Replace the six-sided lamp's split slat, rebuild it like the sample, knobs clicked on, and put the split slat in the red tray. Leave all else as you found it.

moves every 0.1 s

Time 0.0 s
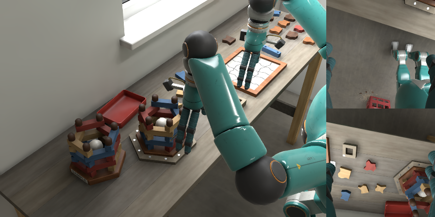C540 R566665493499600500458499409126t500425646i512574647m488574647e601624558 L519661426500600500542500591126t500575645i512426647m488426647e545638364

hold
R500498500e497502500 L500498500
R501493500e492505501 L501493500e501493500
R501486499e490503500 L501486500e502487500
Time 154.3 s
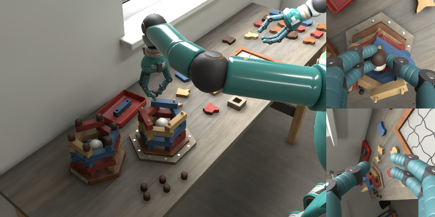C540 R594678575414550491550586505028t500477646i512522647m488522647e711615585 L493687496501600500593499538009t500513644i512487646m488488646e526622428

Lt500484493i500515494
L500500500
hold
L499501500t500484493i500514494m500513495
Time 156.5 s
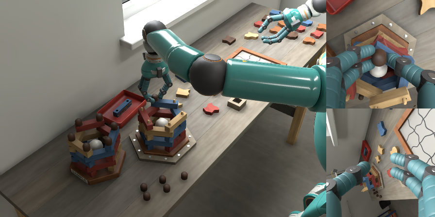C540 R594678575414550491550586505028t500477646i512522647m488522647e711615585 L493692496500600500593500538016t500517645i512484646m488485646e526624429

Lt500507500
Lt500506501
Lt500502501m500498501
L500499500
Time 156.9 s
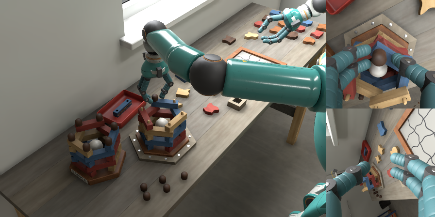C540 R594678575414550491550586505028t500477646i512522647m488522647e711615585 L493691496500600500593500538027t500523645i512479646m488479646e526624429

L501494500
L501488501t500496500i500503501m500504500
L501487501t500495500i500504501m500506500
L500491500t500495500
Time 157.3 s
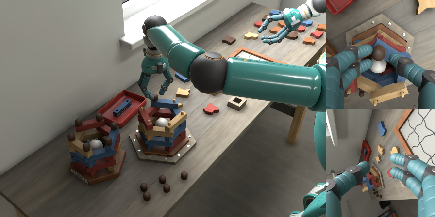C540 R594678575414550491550586505028t500477646i512522647m488522647e711615585 L493687496500600500593500538021t500520646i512481647m488482647e526622429

L500496500t500496499i500503499m500504499
Lt500487495i500510496m500510496
Lt500495499i500505499m500504499
Lt500486494i500512496m500511496
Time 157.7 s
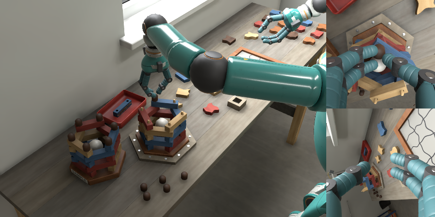C540 R594678575414550491550586505028t500477646i512522647m488522647e711615585 L493687496500600500593500538005t500511643i512488645m488489645e526622428

Lt500503502i500499502m500498502
L500500500t500490496i500508497m500508497
Lt500506504i500497503m500496503
Lt500494498i500505498m500505498
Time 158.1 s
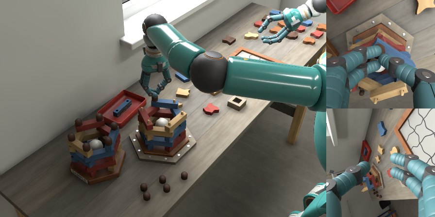C540 R594678575414550491550586505028t500477646i512522647m488522647e711615585 L493687496500600500593500538000t500507643i512492645m488492645e526622428

Lt500507504i500496503m500495503
L500505500
L500510500i500496502
L500515500i500496502
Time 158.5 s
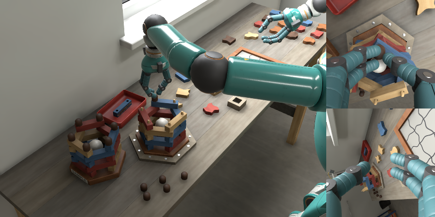C540 R594678575414550491550587505028t500477646i512522647m488522647e711615585 L493687496499600501592501538003t500512646i512492645m488491646e526622428

L501519500t500501500i500495502m500497501
L501519500i500494503m500496502
Li500492505m500496502
Li500491506
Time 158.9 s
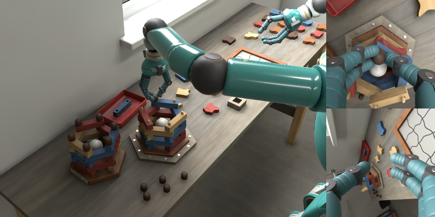C540 R594679575414551491550586505028t500477646i512522647m488522647e710615585 L493691497499600500593501538012t500514646i512487647m488483648e526623429

Lt500498499i500495502m500503499
Lt500494498i500505497m500508497
L500499498t500495499i500505498m500506498
L500487499t500499500i500501500m500501500e501490499
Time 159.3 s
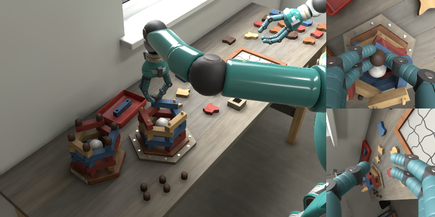C540 R594678575414550491550586505028t500477646i512522647m488522647e711615585 L493691496500600500593500538012t500513646i512485647m488484648e526624429

L500475496t500501500i500498501m500498501
L501476488t500502500i500497501m500497500
L503489475t500507500i500493500m500494500
L504500459t500507500i500494499m500495499
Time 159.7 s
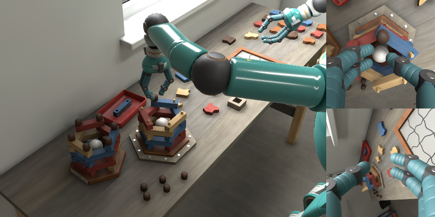C540 R594678575414550491550586505028t500477646i512522647m488522647e711615585 L494683489499600500593501538020t500518646i512481648m488480648e526619423

L504504447i500496499m500498499
L505506441500500499500t500503500i500499499m500500499
L506508441
L506512442
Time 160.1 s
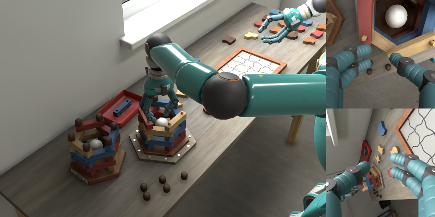C540 R594678575414550491550587505028t500477646i512522647m488522647e711615585 L497686464500600500593500538025t500522646i512479647m488479647e530616400

L506518444
L506527448
L505536454
L503545466
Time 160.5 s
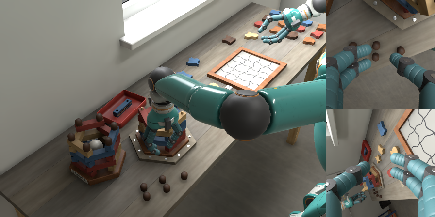C540 R594678575414550491550586505028t500477646i512522647m488522647e711615585 L499699442500600500592500538025t500522646i512479647m488479647e538615384

L502547478
L501540488
L500527495
L500513499
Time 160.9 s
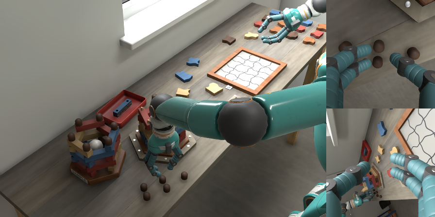C540 R594678575414550491550586505028t500477646i512522647m488522647e711615585 L500714438500600500592500538025t500522646i512479647m488479647e537619383

hold
hold
hold
L500516500e496504506
L501530500t500499500m500501500e493509510
